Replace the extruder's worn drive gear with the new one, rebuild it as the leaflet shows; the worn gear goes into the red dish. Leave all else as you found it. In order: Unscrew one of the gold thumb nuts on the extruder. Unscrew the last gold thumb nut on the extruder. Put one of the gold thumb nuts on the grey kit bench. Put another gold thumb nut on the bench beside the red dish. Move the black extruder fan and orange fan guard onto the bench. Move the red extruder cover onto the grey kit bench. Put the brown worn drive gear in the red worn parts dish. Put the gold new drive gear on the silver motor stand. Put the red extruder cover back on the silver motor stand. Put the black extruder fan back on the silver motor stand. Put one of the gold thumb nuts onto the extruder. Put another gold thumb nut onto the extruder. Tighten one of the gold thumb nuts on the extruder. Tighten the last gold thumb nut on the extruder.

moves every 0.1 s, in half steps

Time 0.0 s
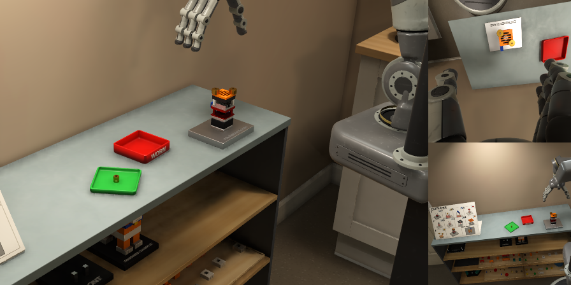C527 R509629648500600500427500432152t500408676i530590678m500590678r470590678e600541616

hold
Ri500503499r500503499
Ri500513494r500513494
Ri500520490r500520490
Ri500528483r500528483
Ri500522485r500522485
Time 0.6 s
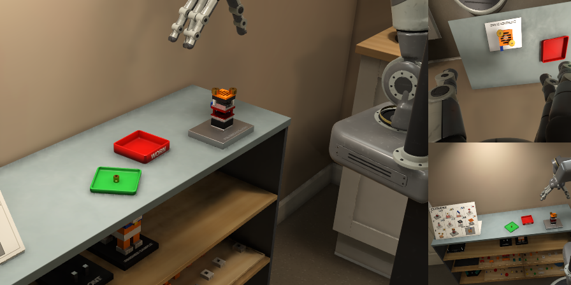C527 R509629648500600500427500432152t500407676i530615665m500590678r470615665e600541616

Ri500512491r500512491
Ri500506495r500506495
Ri500503497r500503497
Rt500501500m500499500
Rt500509500m500491500
R502502498500496500500t500512500m500488500
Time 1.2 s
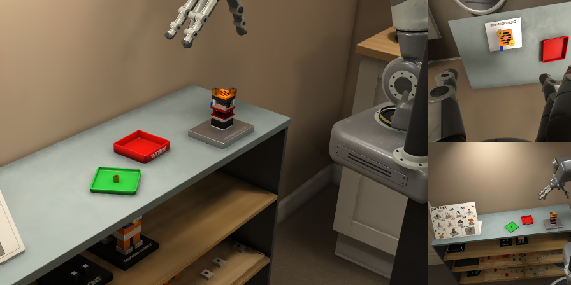C527 R509629648500600500427500432152t500410676i530621660m500587679r470621660e600541616

R502504496500494500500t500511499m500489499
R504504494500492500500t500509499m500490499
R506506494500488500500t500507500m500489500
R505508492500484500500t500507500m500488500
R507510489500480500500t500507500m500488500
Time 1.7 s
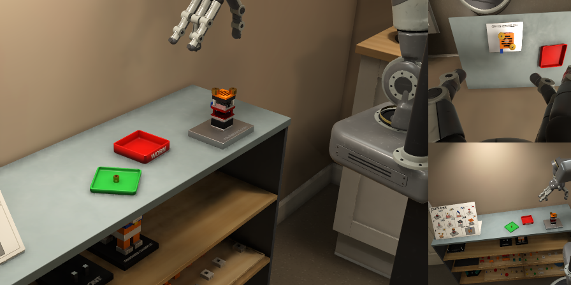C527 R510631646500600500435500424120t500425676i530621660m500568678r470621660e601540615

R509512487500478500500t500507500m500488500
R509512485500476500500t500508500m500495500
R509514483500474500500t500508499m500495500
R509514483500474500500t500509500
R509514483500474500500t500509500
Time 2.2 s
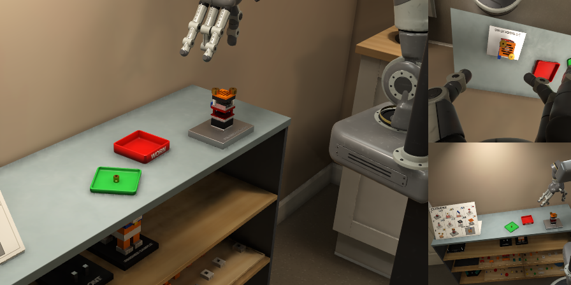C527 R512634642500600500455500411098t500435676i530621660m500557678r470621660e603540613

R511514485500474500500t500502500i500503497m500492500r500503497
R511514485500472500500t500512500i500500499m500476498r500500499
R509514485500472500500t500502500i500504497m500501500r500504497
R509514483500474500500t500503500m500502500
R509514483500476500500t500499500i500503497m500513501r500503497
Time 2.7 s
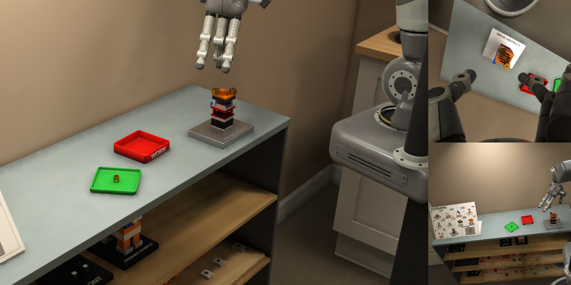C527 R515639637500600500480500402083t500443676i530621661m500549678r470621661e605539611

R509512485500478500500i500504496r500504496
R507510489500480500500i500504496r500504496
R507508489500482500500i500503497r500503497
R507508489500484500500i500503497r500503497
R505508492500486500500
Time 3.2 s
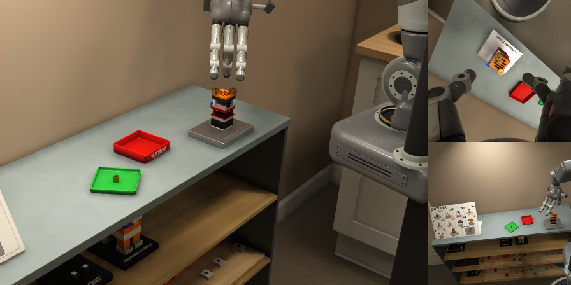C527 R517642634500600500499500400089t500443676i530619662m500555678r470619662e607539610

R504506494498488500500i500503497r500503497
R502506496498492500500i500503497r500503497
R502504496500494500500i500503497r500503497
R502502496500496500500i500504497r500504497
R502500498500498500500
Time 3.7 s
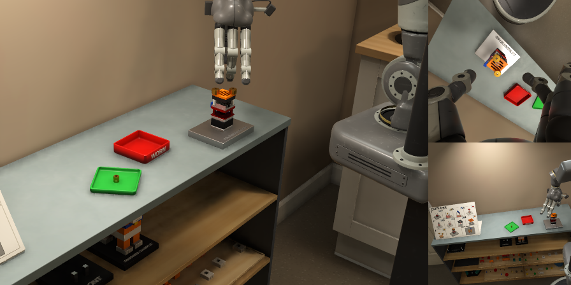C527 R518643633500600500507500400089t500443676i530617664m500555678r470617664e607539610

hold
Ri500505496r500505496
Ri500505496r500505496
Ri500504496r500504496
R502506498506500500500
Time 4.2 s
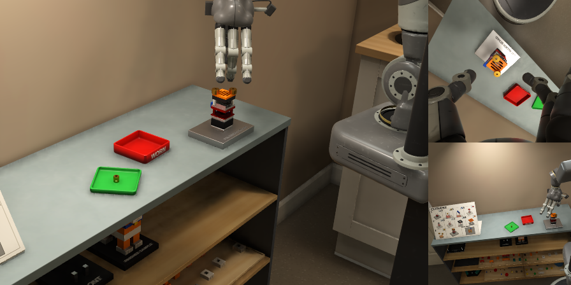C527 R518643633500600500507500400089t500443676i530623659m500555678r470623659e607539609

R504512496512500501500i500503497r500503497
R505524488524500502500i500503497r500503497
R511536483538500503500
R512544479548500502500i500505496
R512548477550500502500
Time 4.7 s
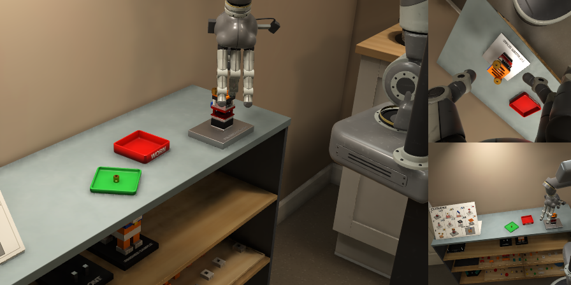C527 R520651630499596528507528404089t500443676i530622660m500555678r470621661e608538606

R510546479546500504500i500503497r500503497
R511540483542500505500
R509530487532500503500
R503520490522498502500r500503497
R502510494512498501500
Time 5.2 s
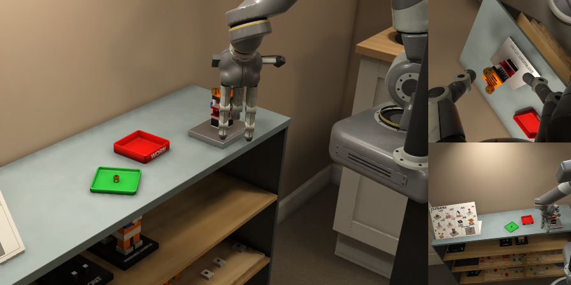C527 R522660626496581559505559419089t500443676i530625657m500555678r470619662e598540606

R502504498504500500500r500503497
Rr500506495
hold
Rr500505496
R502504502r500503497
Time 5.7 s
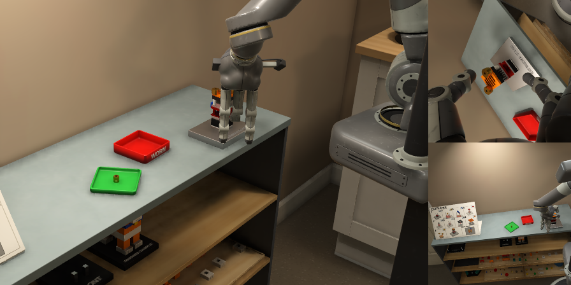C527 R522661626496580560505560420089t500443676i530625657m500555678r470623658e597541606

R502514502
R500520500
R500520500
R492516495
R479510486
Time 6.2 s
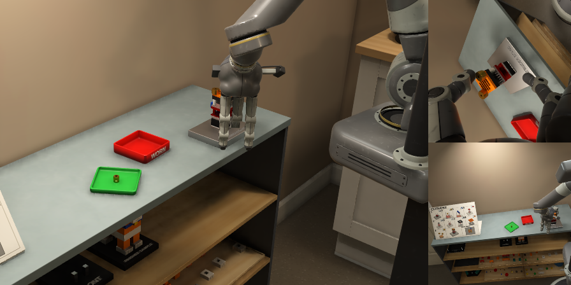C527 R522665626496580560505560420091t500441676i530625657m500555678r470624657e593542607

R480508475
R491506467t500503500
R507502467t500506500
R524502474t500508500
R535502489t500510500
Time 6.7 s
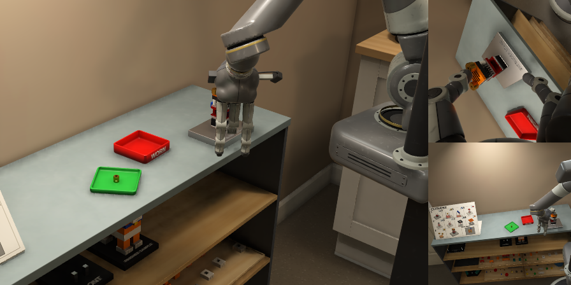C527 R521666619495579561506561421095t500436676i530625657m500555678r470625657e590543606

R537502509t500511500
R526504524t500511500
R511506533
R495506533
R480508526t500508501
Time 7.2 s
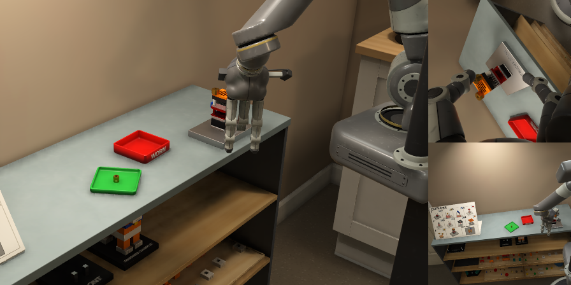C527 R525665624495579561505561421089t500443675i530625657m500555678r470625657e595541606

R469508510t500507501
R465506493
R476504478
R491504467
R509504467t500510501
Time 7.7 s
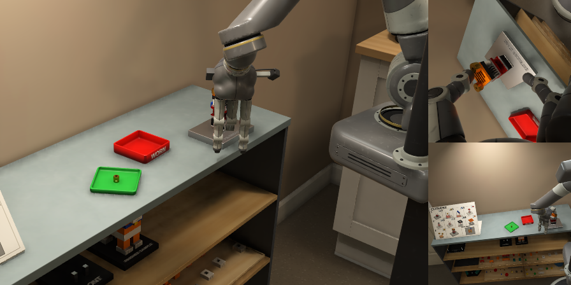C527 R519665622496579561505561421091t500440676i530625657m500555678r470625657e589543607

R526504476
R535506491t500510501
R537506511t500508500
R528506528
R515508539t500503500
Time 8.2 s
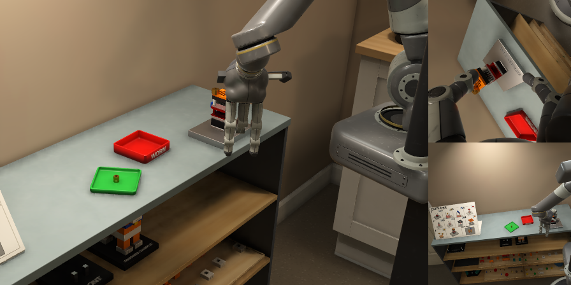C527 R525664620494578562506562422083t500449676i530625657m500555678r470625657e595541605

R495510541t500500501
R476512532t500498501
R461512517t500496501
R459510495t500500501
R474506478
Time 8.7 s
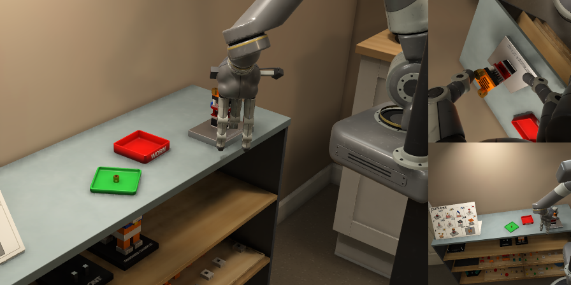C527 R520665625496579561504561421092t500440676i530625657m500555678r470625657e591543607

R491504467
R509502467t500507500
R526504474t500508500
R535504491t500509500
R537506511t500510500
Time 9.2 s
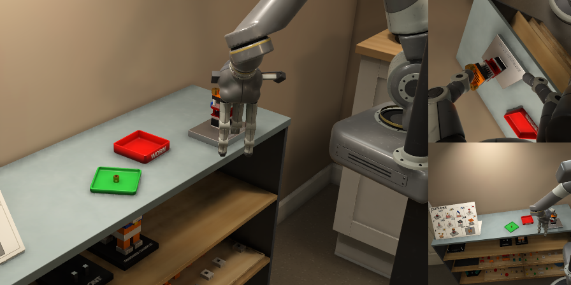C527 R523665619495579561506561421092t500440676i530625657m500555678r470625657e592542605

R528506526
R513506535t500508500
R493508535
R474508526
R465508511t500505500
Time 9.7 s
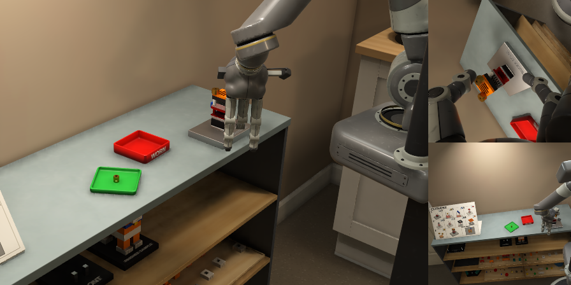C527 R524665626496579561504562421089t500443676i530625657m500555678r470625657e594541606

R463506491t500506500
R474504474
R491504465
R509504465
R528504474t500510501
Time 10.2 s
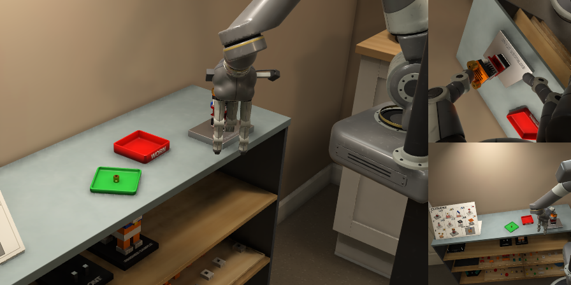C527 R519665620495579561506561421091t500441675i530625657m500555678r470625657e590543606

R538504493
R537504511
R528506528
R515508541t500502500
R495510541
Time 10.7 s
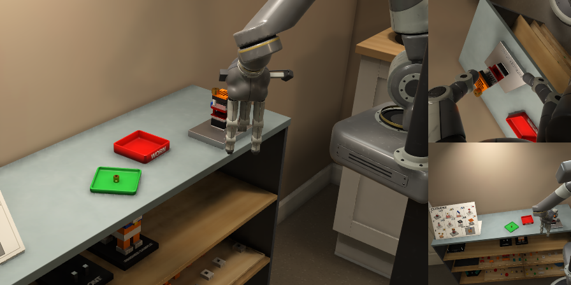C527 R526664622495578562506562422083t500449676i530625657m500555678r470625657e596541605

R476512532t500498501
R461510515t500497501
R459508493t500501501
R473506486
R489504491
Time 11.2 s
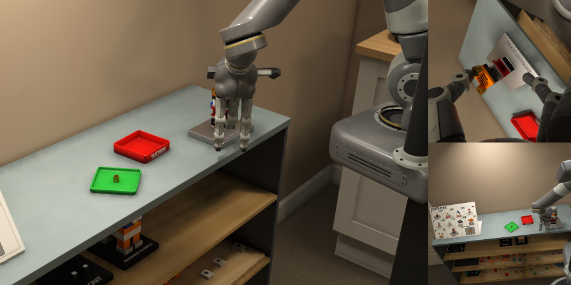C527 R519665625496579561505561421093t500439676i530625657m500555678r470625657e590543607

Rt500507500
hold
Rt500508500
R501500488
R504500474t500508500
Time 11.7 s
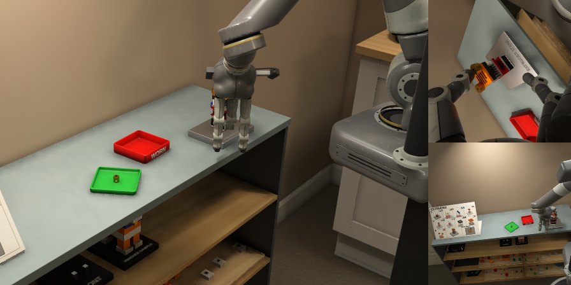C527 R519665624496580560506560421092t500440676i530625657m500555678r470625657e590543607

R513502467t500509500
R528502474
R538502493t500509500
R539504513
R526506528t500504500
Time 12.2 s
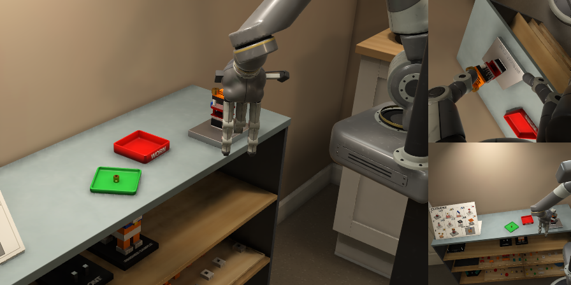C527 R524664619495579561507561421085t500447676i530625657m500555678r470625657e594541605

R513508539t500502500
R493510539t500499500
R476510532t500498501
R461508513t500497501
R461508493
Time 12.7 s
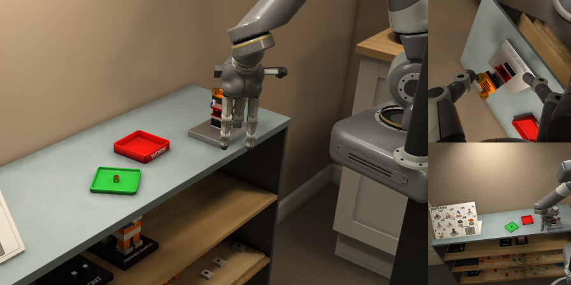C527 R522665626496579561504561421091t500441676i530625657m500555678r470625657e593542606

R476504476
R493502466
R509502467t500506500
R526504474t500507500
R535504491t500507500
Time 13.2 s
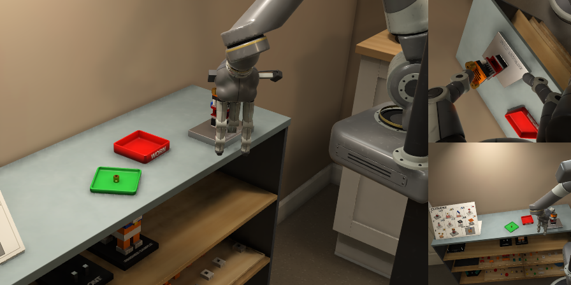C527 R521665619495579561506561421091t500440676i530625657m500555678r470625657e591543605

R537504511t500507501
R526506528
R511506539t500502501
R503502536t500500501
R498494520t500498501
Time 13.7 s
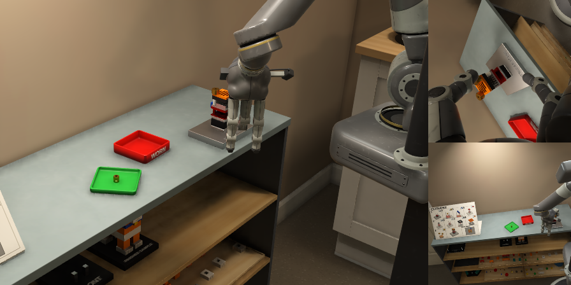C527 R527664624496579561505562421085t500447676i530625657m500555678r470625657e596541605

R482486503t500498501
R463486495t500498500
R453494494t500498500
R451504494t500498499
R465514495
